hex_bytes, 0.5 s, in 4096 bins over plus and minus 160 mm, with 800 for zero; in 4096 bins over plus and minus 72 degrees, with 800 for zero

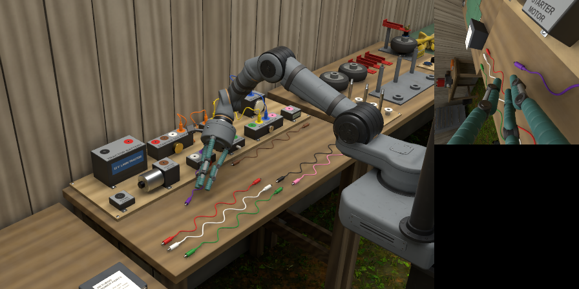R -36 882 1294, -28 56 -78, -73 41 55, 21. Base. Camera 937, 0 50 87, 100 -1 0

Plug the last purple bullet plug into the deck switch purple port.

84E8FE89A7E081781CD61800800800
